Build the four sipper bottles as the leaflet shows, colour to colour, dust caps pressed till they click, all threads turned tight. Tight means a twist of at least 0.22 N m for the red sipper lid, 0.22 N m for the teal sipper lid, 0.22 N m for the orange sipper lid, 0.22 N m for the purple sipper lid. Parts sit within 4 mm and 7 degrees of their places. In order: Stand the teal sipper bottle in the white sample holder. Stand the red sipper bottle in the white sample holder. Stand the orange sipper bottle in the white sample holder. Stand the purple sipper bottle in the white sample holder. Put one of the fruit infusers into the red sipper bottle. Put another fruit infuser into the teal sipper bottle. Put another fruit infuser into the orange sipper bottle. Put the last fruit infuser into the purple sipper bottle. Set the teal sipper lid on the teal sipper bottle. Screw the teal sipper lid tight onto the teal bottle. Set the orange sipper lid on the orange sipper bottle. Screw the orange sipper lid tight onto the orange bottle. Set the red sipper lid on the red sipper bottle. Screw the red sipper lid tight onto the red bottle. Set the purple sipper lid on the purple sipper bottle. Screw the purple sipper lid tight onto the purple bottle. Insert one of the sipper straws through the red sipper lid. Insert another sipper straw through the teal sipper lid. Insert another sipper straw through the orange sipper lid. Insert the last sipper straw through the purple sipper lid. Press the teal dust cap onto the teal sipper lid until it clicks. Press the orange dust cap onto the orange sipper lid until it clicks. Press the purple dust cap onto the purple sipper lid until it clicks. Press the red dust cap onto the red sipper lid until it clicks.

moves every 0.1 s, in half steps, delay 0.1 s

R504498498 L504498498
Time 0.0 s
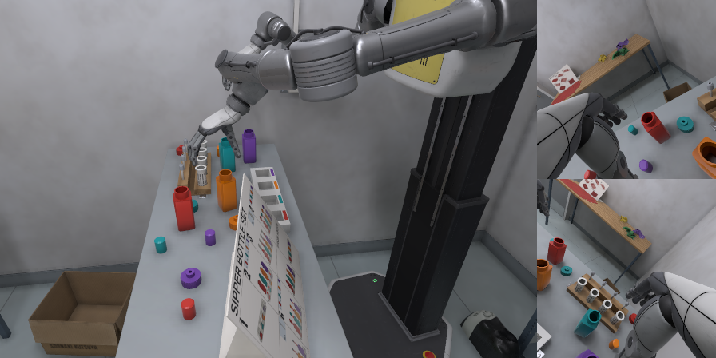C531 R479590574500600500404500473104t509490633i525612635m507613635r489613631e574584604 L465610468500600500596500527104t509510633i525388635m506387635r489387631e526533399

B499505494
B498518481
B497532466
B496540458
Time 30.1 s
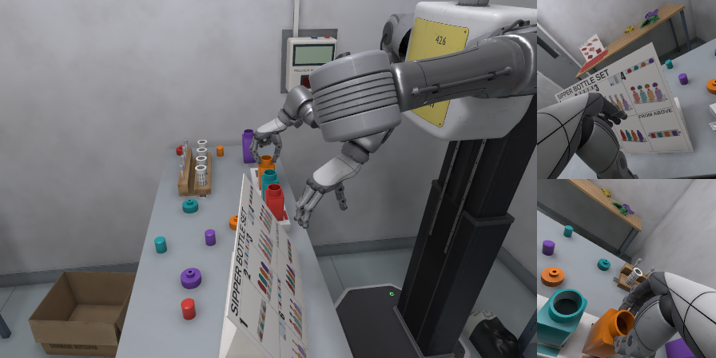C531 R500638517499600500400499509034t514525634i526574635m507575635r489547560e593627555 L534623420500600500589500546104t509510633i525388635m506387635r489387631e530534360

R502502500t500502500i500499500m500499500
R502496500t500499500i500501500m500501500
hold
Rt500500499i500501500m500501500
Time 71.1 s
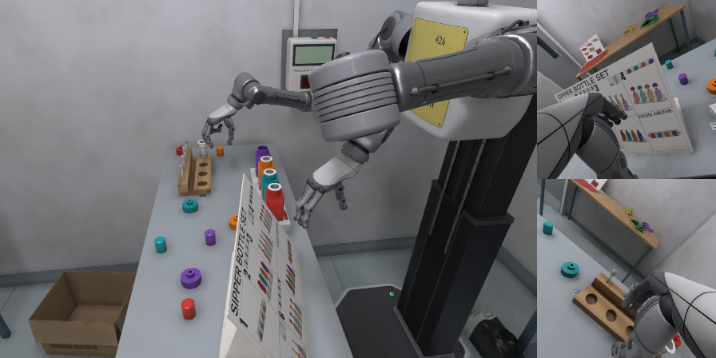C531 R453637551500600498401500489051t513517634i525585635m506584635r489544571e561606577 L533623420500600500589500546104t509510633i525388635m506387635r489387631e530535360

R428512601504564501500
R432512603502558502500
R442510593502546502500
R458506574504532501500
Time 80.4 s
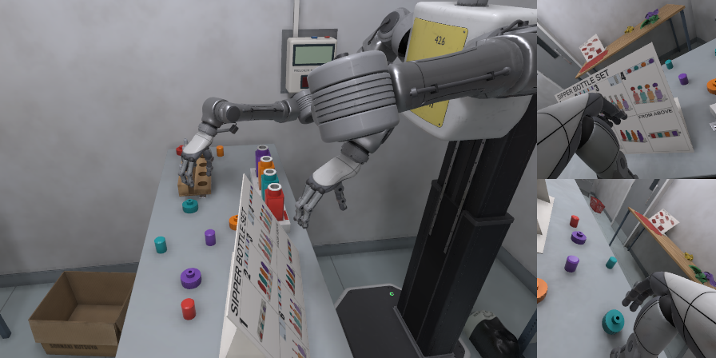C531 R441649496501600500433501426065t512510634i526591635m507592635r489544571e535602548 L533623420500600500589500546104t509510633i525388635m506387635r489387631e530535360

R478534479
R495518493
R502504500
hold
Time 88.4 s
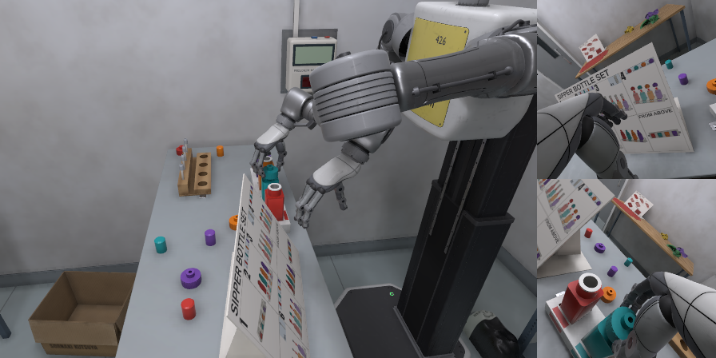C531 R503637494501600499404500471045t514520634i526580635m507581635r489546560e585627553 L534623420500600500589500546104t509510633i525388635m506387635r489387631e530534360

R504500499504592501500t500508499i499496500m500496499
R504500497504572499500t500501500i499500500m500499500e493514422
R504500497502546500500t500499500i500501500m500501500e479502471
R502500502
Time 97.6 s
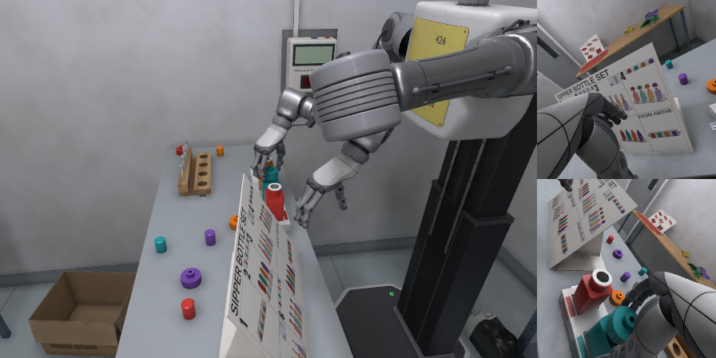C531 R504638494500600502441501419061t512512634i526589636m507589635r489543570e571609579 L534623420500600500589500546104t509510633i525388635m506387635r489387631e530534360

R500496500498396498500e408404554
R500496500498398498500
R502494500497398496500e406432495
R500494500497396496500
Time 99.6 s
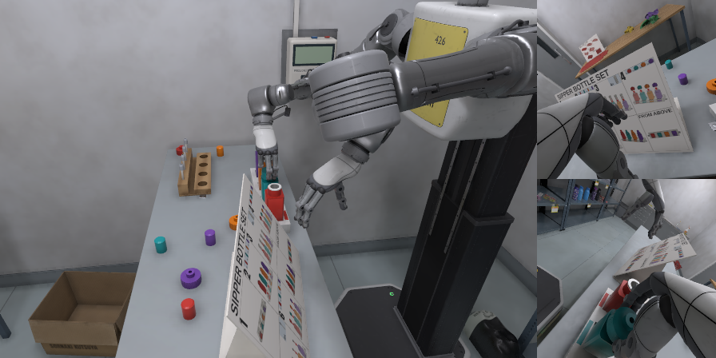C531 R503637494501600501491501400044t514520634i526580635m507581635r489544566e557594587 L534623420500600500589500546104t509510633i525388635m506387635r489387631e530534360

R504500497499604504500t501516497r500501497e592590467
R504500499501604504500t501516497r500501497
R504500499500604502500t501516497r500501497
R502498498502604502500t501516497r500501498e562592386
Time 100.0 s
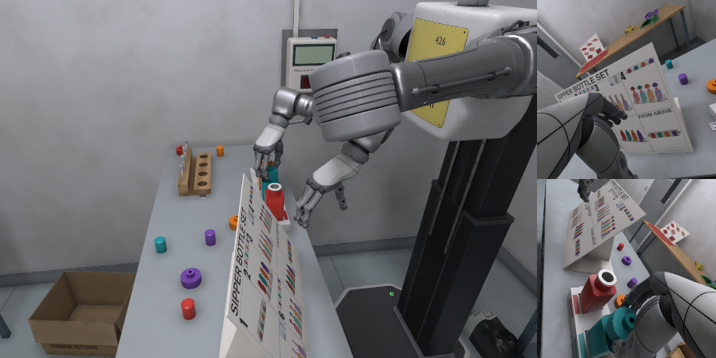C531 R503637494501600499423500436044t514520634i526580635m507581635r489545562e575613576 L534623420500600500589500546104t509510633i525388635m506387635r489387631e530534360

R502500498504606501500t501516497
R502500498504606501500t501516497r500502499
R504498497504592501500t500508499i500496499m500496499r500501500
R504498497504572501500t500501500i500500501m500499500r500499500
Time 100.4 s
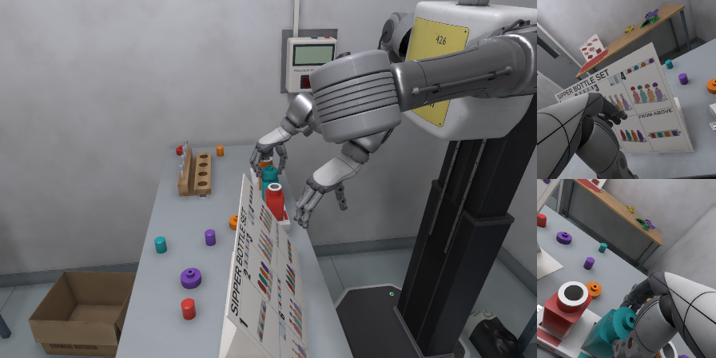C531 R503637494500600498400501507044t514520634i526580635m507581635r489546561e584628548 L534623419500600500589500546104t509510633i525388635m506387635r489387631e530534360

R504498499504544501500t500499500i500501500m500501500
hold
R502498502502492500500t500499500i500501500m500501500
R502500502502470500500i500501500m500501500e491490542
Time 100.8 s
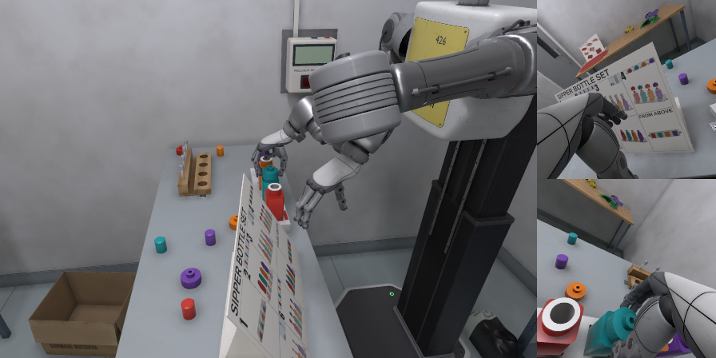C531 R503637494500600500403500523048t513518634i526581636m507583635r489545561e584629542 L534623419500600500589500546104t509510633i525388635m506387635r489387631e530534360

R502500502500444500500t499495500i500506500m500505500r500500501
R500498502500416500500t499493500i499508500m500506500r500499505
R502498502500400500500t499495500r500499506
R502498502498396498500t500498500i500503500r500499506
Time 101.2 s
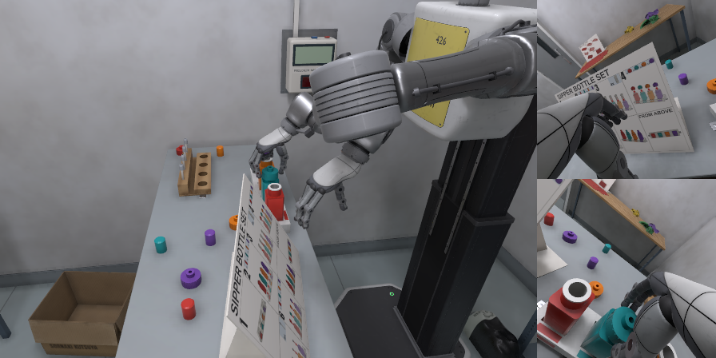C531 R503638494500600502406500466060t512512634i525589636m507589635r489544565e580622562 L534623420500600500589500546104t509510633i525388635m506387635r489387631e530534360

R502496502496396499500r500500505
R502496500496396499500r500500504
R502496500498396498500r500500503
R502496502498396498500
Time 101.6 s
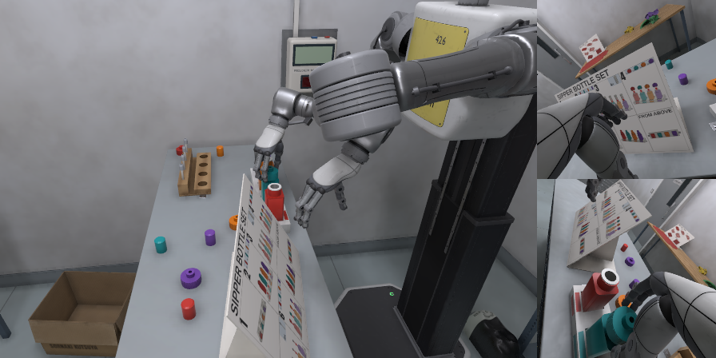C531 R504638494499600502458502409061t512512634i526589636m507589635r489543570e565602584 L533623420500600500589500546104t509510633i525388635m506387635r489387631e530534360

R500496502495396497500e407412524
R500494500495398497500
R502494498497396496500
R502494498500394498500
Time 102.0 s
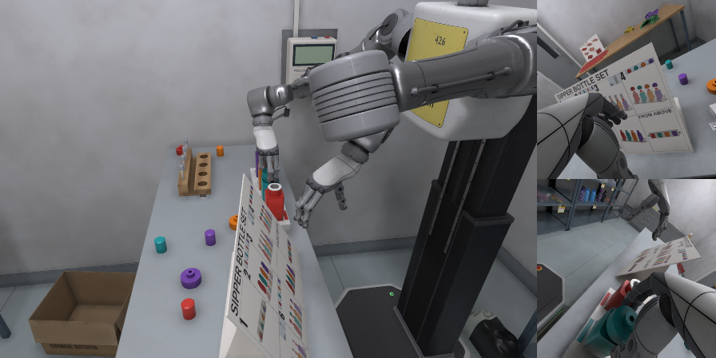C531 R503638494499600501534501406061t512512634i526589636m507589635r489543571e546586585 L533623420500600500589500546104t509510633i525388635m506387635r489387631e530535360

R502494498500408498500t501503500i500497500m500496500
R502494498500428498500t501505500i500495500m500495500
R504496497500454498500m499495500
R504498499502480498500t501504500i500495500m499495500
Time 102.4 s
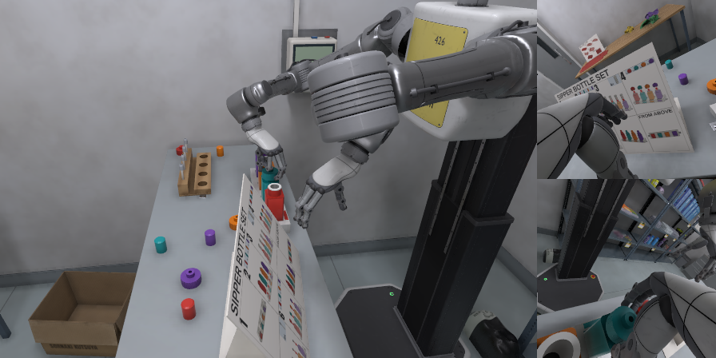C531 R503638494499600499578500437053t513516634i526585636m507585635r489543571e534582576 L533623420500600500589500546104t509510633i525388635m506387635r489387631e530535360

Rt501504500i500494500m500495500
Rt501504500i500494500m500495500
R502498500500500500500t500499500i500494500m501500500
Rt500503499i499498499m500498499
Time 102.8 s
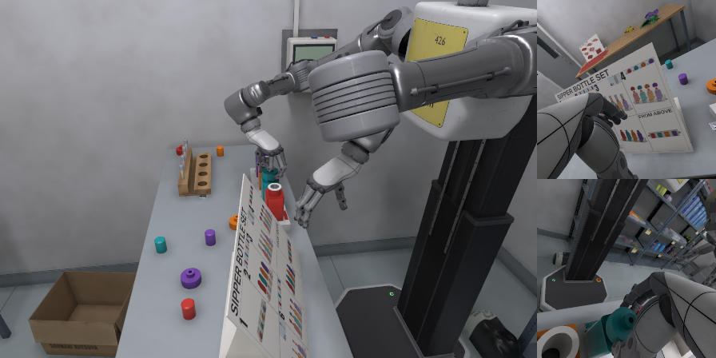C531 R504638494500600500579500439047t513517634i526580636m507581636r489543571e533582575 L534623420500600500589500546104t509510633i525388635m506387635r489387631e530535360

R502498498500502500500t501511499i499495499m500495499r500500498
R502498500500520500500t502523496i499491498m499490497r500500497
R502498500500544500500t503532492i499485497m499486496r500500497
R502498502500574500500t503532492i498484496m499485495r500500497e554522542
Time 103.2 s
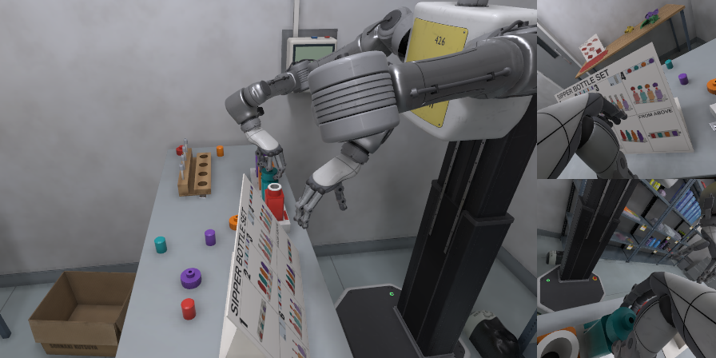C531 R503638494500600500568500427044t514520634i526579636m507580635r489543568e536583578 L533623420500600500589500546104t509510633i525388635m506387635r489387631e530535360

R502498500500596502500t503532491i498483496m500483495r500500497
R504500501500606502500t503531492r500500497
R504500499498608502500t503532491i498483496r500500497e591546534
R504498499498602502500t503532491r500501497
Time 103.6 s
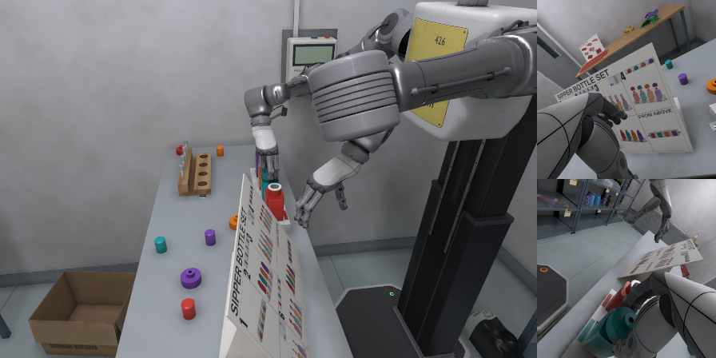C531 R503638494501600501498501400043t514520634i526579635m507580635r489543565e554590588 L534623420500600500589500546104t509510633i525388635m506387635r489387631e530534360

R504498499498590502500t503532491r500501497e579572489
R502500498500570502500t503532491
R502500498500550502500t503532491r500501498
R504498497503540504500t503532491
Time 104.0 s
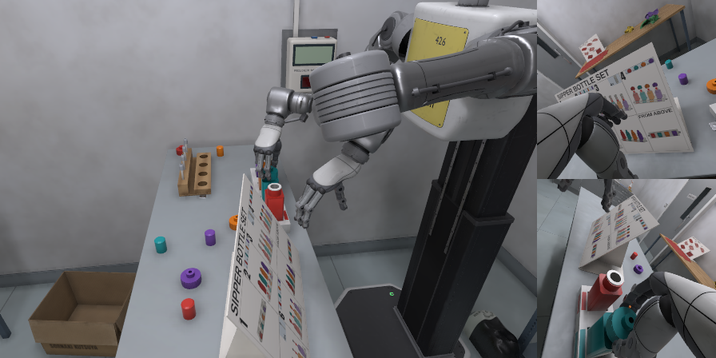C531 R503638494501600499447500415043t514520634i526579635m507580635r489545562e567603585 L534623420500600500589500546104t509510633i525388635m506387635r489387631e530534360

R504498499502538502500t503532491r500501499
R504498497500538502500t503532491r500502499
R502498498500536502500t503532491
R502498500502536502500t503532491
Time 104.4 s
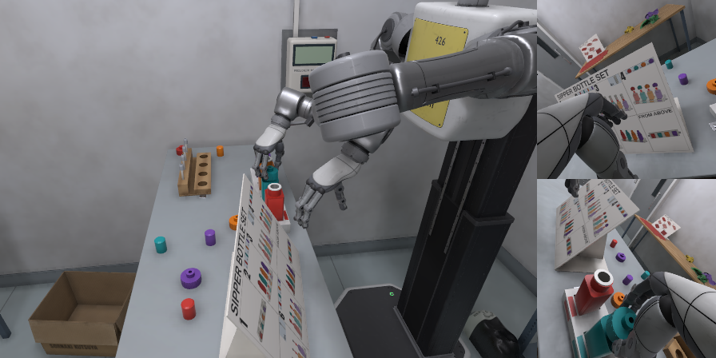C531 R503638494500600499426500433043t514520634i526579635m507580635r489547560e573611578 L534623420500600500589500546104t509510633i525388635m506387635r489387631e530535360

R502498500502538500500t503532491
R504500497502538500500t503532491
R504500497502538502500t503532491
R502498498502538502500t503532491
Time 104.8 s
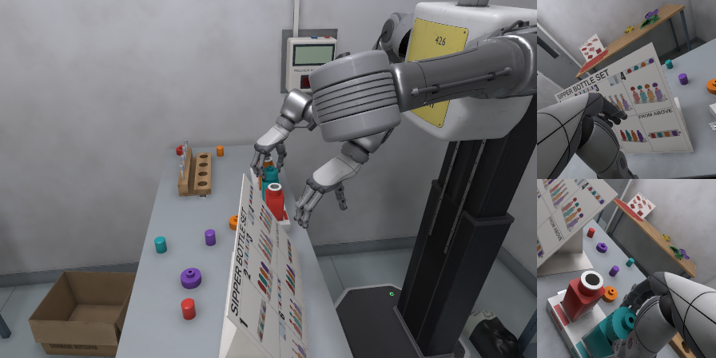C531 R503638494500600500410500457043t514520634i526579635m507580635r489547560e578618570 L533623420500600500589500546104t509510633i525388635m506387635r489387631e530535360

R502498500502538500500t503532491
R504498499500536500500t503532491
R504498497500536500500t502532491
R504498497502528500500t502532491
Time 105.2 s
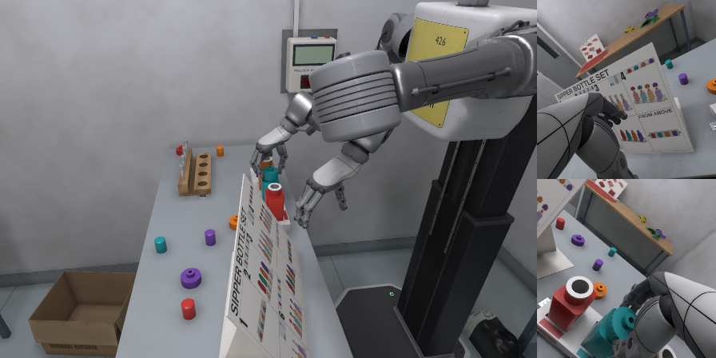C531 R503638494500600499401500484043t514520634i527579635m507580635r489547560e581624560 L533623420500600500589500546104t509510633i525388635m506387635r489387631e530535360

R502500498502518500500t502532491
R502500500502514500500t503532491
R504498499502514500500t503532491
R502498500500514500500t503532491
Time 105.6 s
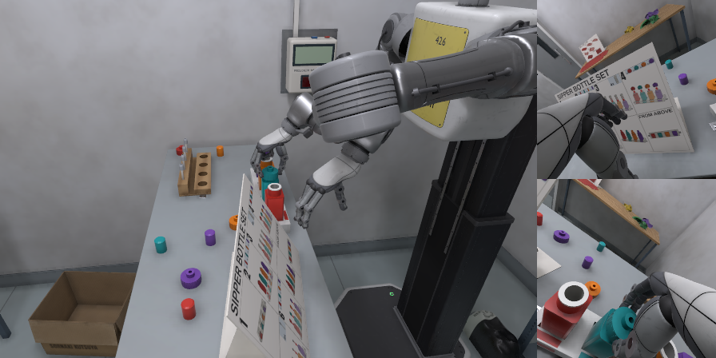C531 R503638494500600500400500495043t514520634i527579635m508580635r489547560e581626555 L533623420500600500589500546104t509510633i525388635m506387635r489387631e530535360

R502498500500498500500t503532491
Rt503532491
Rt503532491
Rt503532491
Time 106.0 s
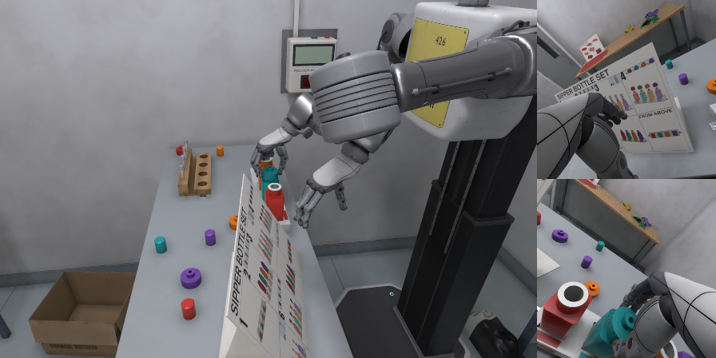C531 R503638494500600500400500494043t514520634i527579635m507580635r489547560e581626555 L534623420500600500589500546104t509510633i525388635m506387635r489387631e530535360

Rt503532491
R502498500500502500500t503532491
R502498500500516500500t503532491
R502500500500528500500t503532491
R504500499500522500500t503532491
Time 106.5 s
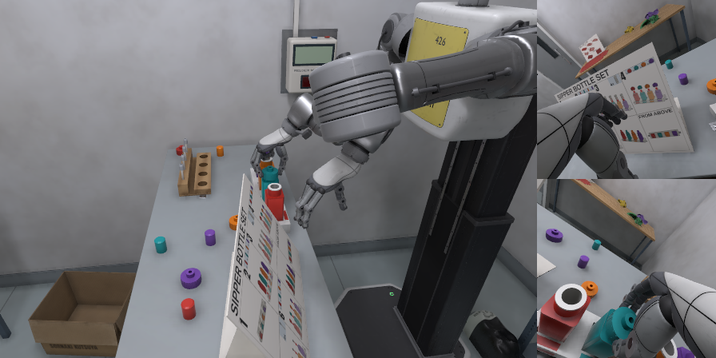C531 R503638494500600500400500505043t514520634i527578635m508580635r489547560e581627551 L533623420500600500589500546104t509510633i525388635m506387635r489387631e530535360

Rt503532491
Rt503532491
Rt503532491
R502498502t502524494i497488497m499487496
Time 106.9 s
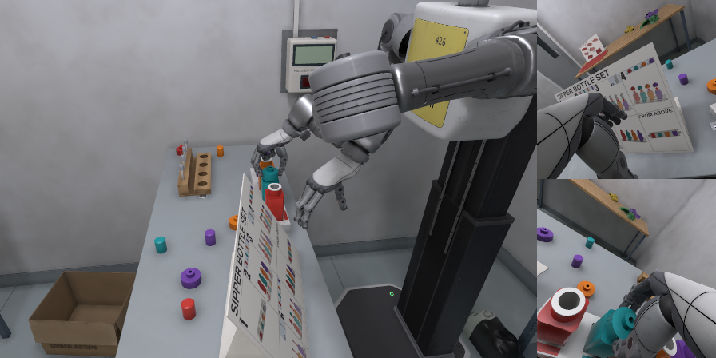C531 R503638494500600500400500507043t514520634i527578635m508580635r489547560e582627550 L533623420500600500589500546104t509510633i525388635m506387635r489387631e530535360

Rt501508499i499496499m499495499
Rt500499500i500501500m500501500
R502496502
Ri500501500
R502498500t500499500i500501500m500501500
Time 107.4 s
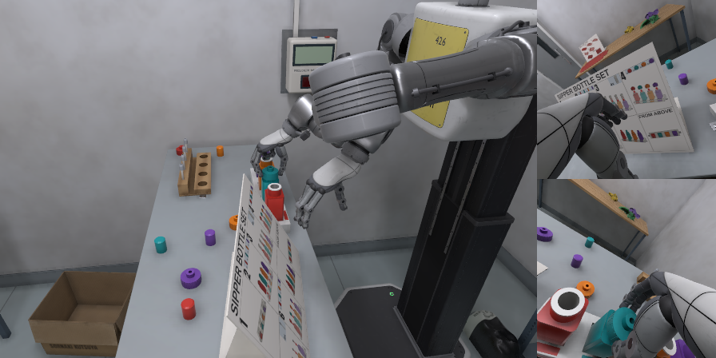C531 R503638494500600500400500508047t513518634i527580635m508582635r489547560e582627550 L534623420500600500589500546104t509510633i525388635m506387635r489387631e530535360

Rt500498500i500503500m500503500
Rt499494500i500507500m500507500r500498503
Ri499507500m499507500r500497507
Rt500497500m499503500r500497507
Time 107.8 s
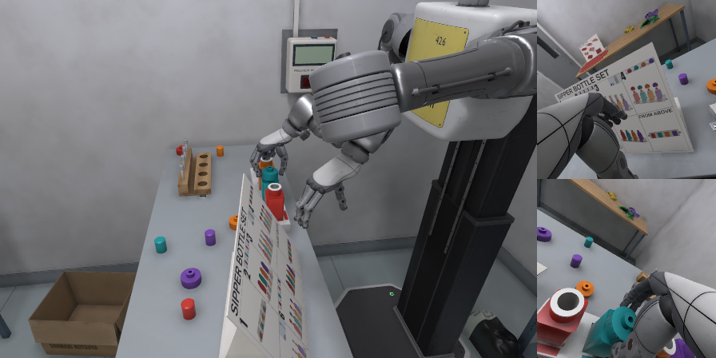C531 R503638494500600500400500509058t512513634i527586635m508588635r489545563e582627549 L534623420500600500589500546104t509510633i525388635m506387635r489387631e530535360

R502496500t500501500i499501500m499499500r500498507
R497476496t500498500i499503500m500502500
R490450489i499504500m500503500r500500503
R462452464
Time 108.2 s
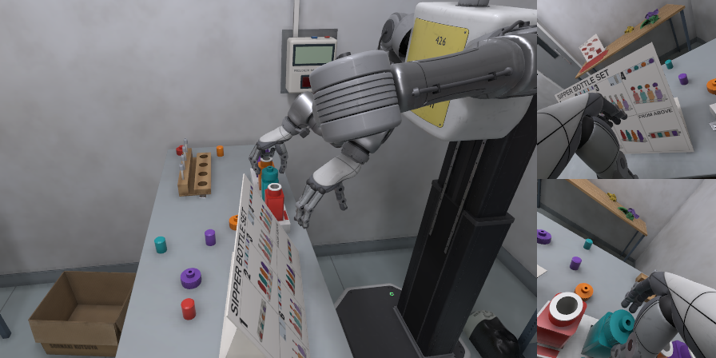C531 R502632493500600499400500509062t512512634i526590635m507590635r489543570e578627547 L534623420500600500589500546104t509510633i525388635m506387635r489387631e530535360

R430472435500498500500i500502500r500500501e409482442
R416498423500476500500
R419516424500448502500
R435536440498428502500
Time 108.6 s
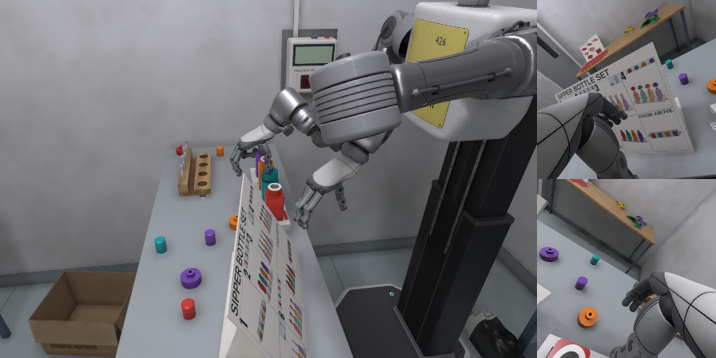C531 R485631477501600501401501489065t512511634i526591635m507591635r489543571e560622540 L533623419500600500589500546104t509510633i525388635m506387635r489387631e530535360

R455552459498416502500
R472568476496412503500
R486578488496414501500
R495578497496428501500
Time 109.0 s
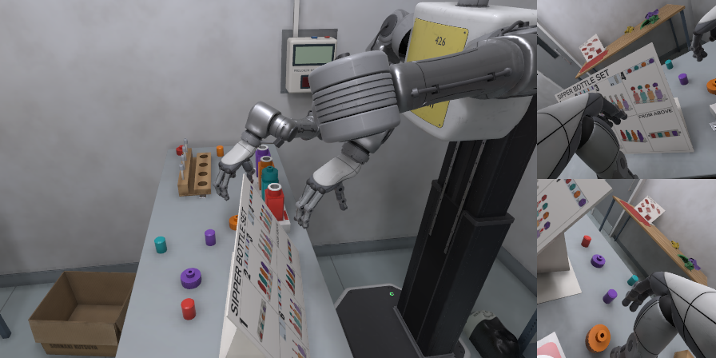C531 R478646470500600502427502432065t512511634i526592635m507592635r489543571e551614552 L534623420500600500589500546104t509510633i525388635m506387635r489387631e530535360

R498566502494448501500
R503542504496472501500
hold
R504502501498498500500
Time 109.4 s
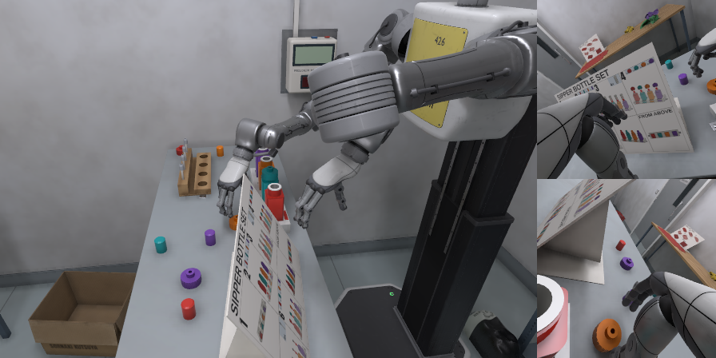C531 R477655470500600501446500416065t512511634i526592635m507592635r489543571e549611556 L533623420500600500589500546104t509510633i525388635m506387635r489387631e530535360

hold
hold
R502526502
R502552500
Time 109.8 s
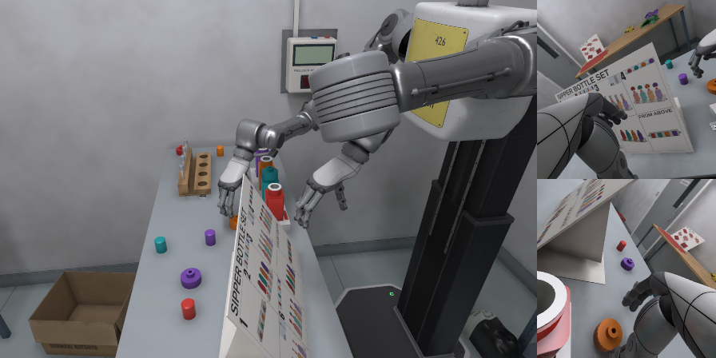C531 R477658470500600500446500416065t512511634i526592635m507592635r489543571e550611556 L534623420500600500589500546104t509510633i525388635m506387635r489387631e530535360

R502560500
R502554500t500502500i500498500m500498500
R504534501t501505500i500495500m500495500
R504512501
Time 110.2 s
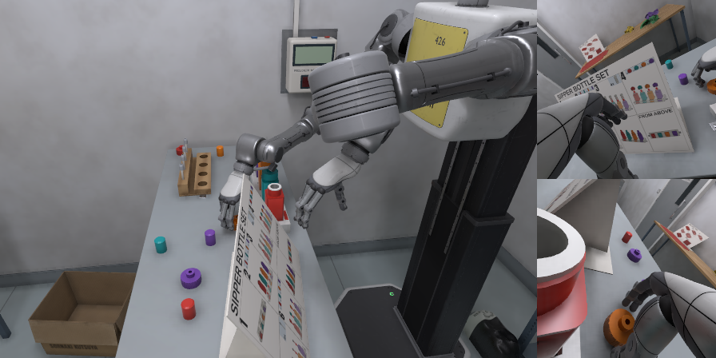C531 R477669470500600500446500416061t512512634i526590635m507590635r489543571e552614554 L533623420500600500589500546104t509510633i525388635m506387635r489387631e530535360

Rt501504500i500495500m500495500
Rt501504500i500495500m500495500
Rt501504500i500495500m500495500
Rt501504500i500495500m500495500
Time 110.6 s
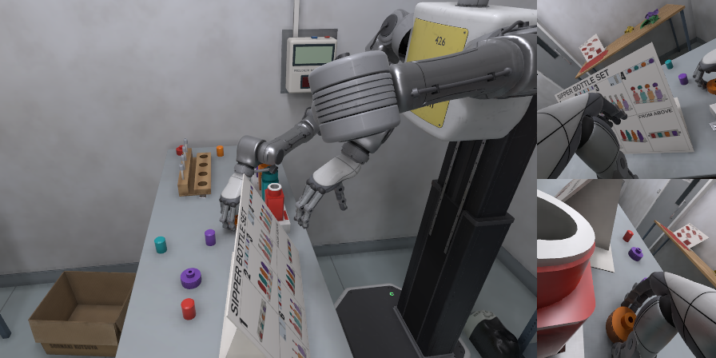C531 R478669470500600500446500416050t513517634i526583635m507583635r489543571e552614554 L534623420500600500589500546104t509510633i525388635m506387635r489387631e530535360

Rt501504500i500495500m500495500
Rt500499500i500495500m500499500
Rt500503500i500499500m500498500
R502494500t501511498i499497499m500496498r500501498
R502474500t502519497i499495499m499493498r500500497
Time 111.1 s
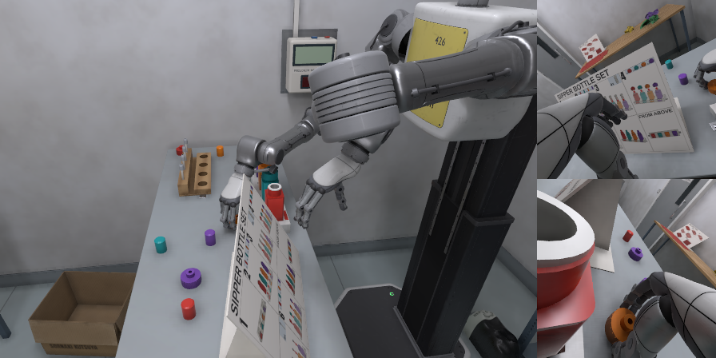C531 R478669470500600500446500416047t513517634i526580636m507581636r489543571e552614554 L534623420500600500589500546104t509510633i525388635m506387635r489387631e530535360

R500450500t501519497i499492499m499492498r500500497
R502442500t501518497i499491499m499490498r500500497
R502446502t501517497i499490498r500500497
R502468502t501517497m500490497r500500497
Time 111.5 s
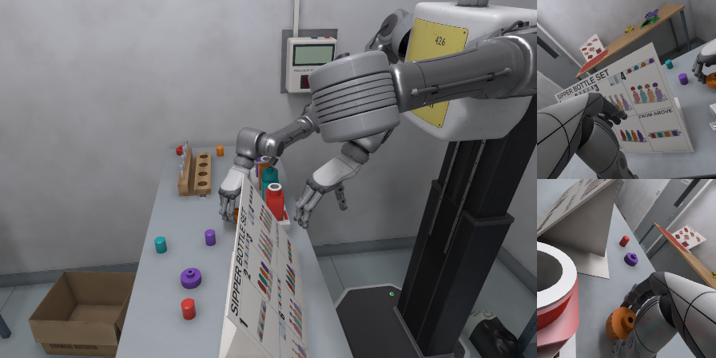C531 R478659470500600500446500416044t514520634i525580636m506581636r489544567e550611556 L533623420500600500589500546104t509510633i525388635m506387635r489387631e530535360

R502488500t501517497r500500497
Rt501517497r500501497
Rt501518497r500501497
R503496504500498500500t501518497
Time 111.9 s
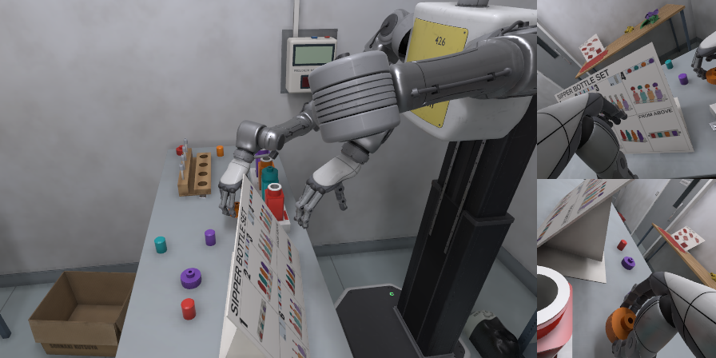C531 R478657470500600500446500416044t513519634i525579635m507580635r489544563e550611556 L533623420500600500589500546104t509510633i525388635m506387635r489387631e530535360

R502482524500490500500t501518497m500491498r500501498
R504466550500478500500t501518497
R509450576500460500500t500518497i499492499r500501499
R512438595500444500500t500518497r499502499
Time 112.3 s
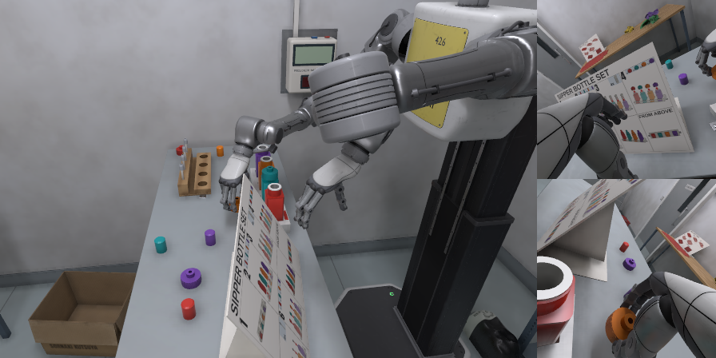C531 R478652478500600500457500410044t513519634i525579635m507580635r489545561e547603568 L533623419500600500589500546104t509510633i525388635m506387635r489387631e530535360

R519430600500432498500t500518497
R528428597499426496500t500518497e473406567
R543426590499422496500t500518496
R556428582499422496500t500518496
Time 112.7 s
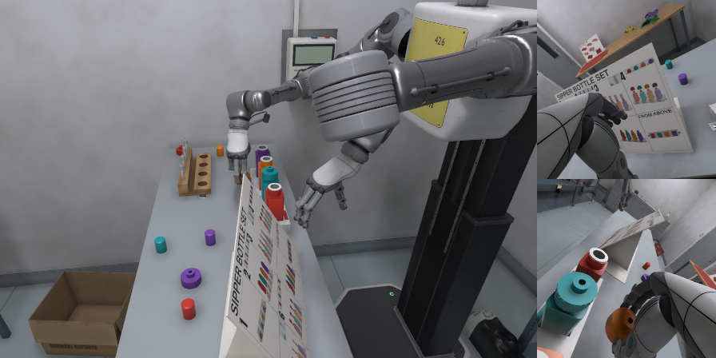C531 R483638499499600500506500400044t513520634i525580636m507581635r488547560e543583585 L533623420500600500589500546104t509510633i525388635m506387635r489387631e530535360

R571438575499428496500t500518496
R578454566501438496500t500517497
R562494546502456498500t500517497
R536526524502472498500t500517497
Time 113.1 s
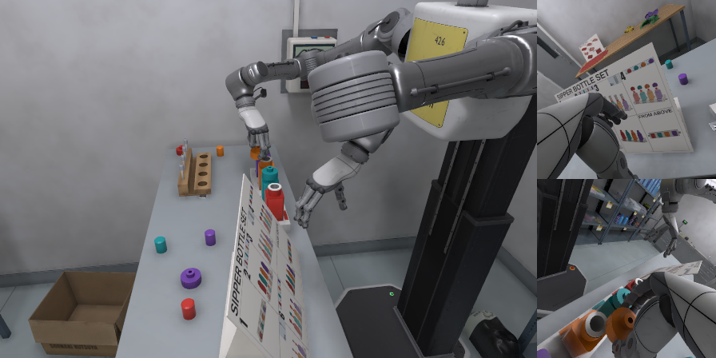C531 R497627515499600499553500415044t514520634i525580636m507581636r488547560e546573593 L534623420500600500589500546104t509510633i525388635m506387635r489387631e530535360

R516526510501486496500t500518497
Rt500518497
Rt500517497
Rt500518497
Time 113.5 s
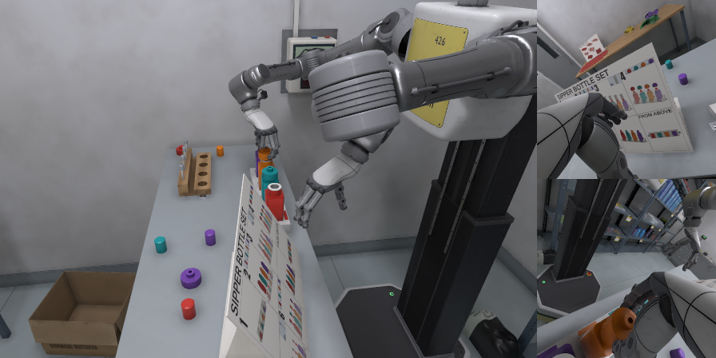C531 R500631517500600500561499420044t514520634i525580636m507581636r488547560e546575593 L533623420500600500589500546104t509510633i525388635m506387635r489387631e530535360

Rt500518497
Rt499518497
R502500500t499518496
R504504499t499518496
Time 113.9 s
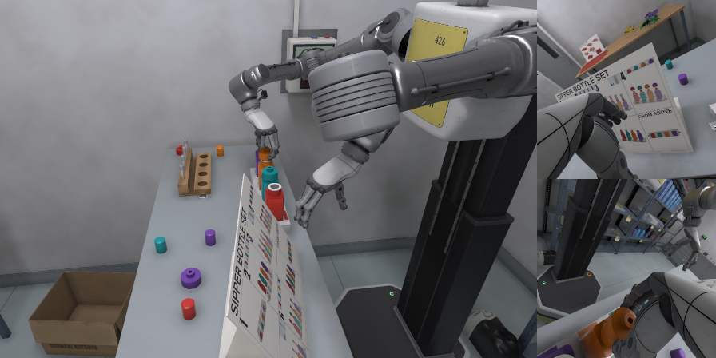C531 R500631517501600500561499420044t513520634i525580636m507581636r488547560e546575593 L534623420500600500589500546104t509510633i525388635m506387635r489387631e530535360

R504508499t499518496
R504512497t499517497
R502516498t499517497
R502522500t499518497
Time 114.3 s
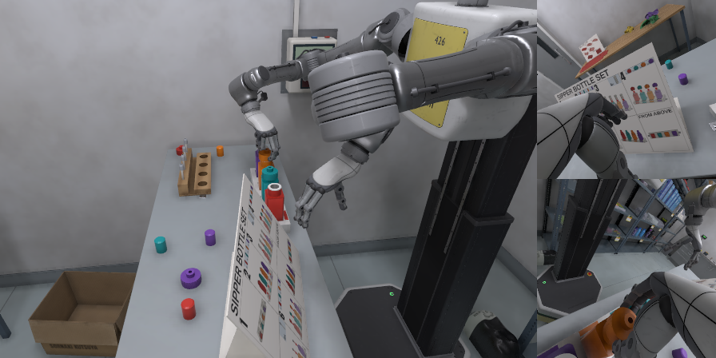C531 R501633517501600499561499420044t513519634i525579635m507580635r488547560e546576592 L534623420500600500589500546104t509510633i525388635m506387635r489387631e530535360

R502524500t499518497
Rt499518497
Rt499518497
Rt499518497
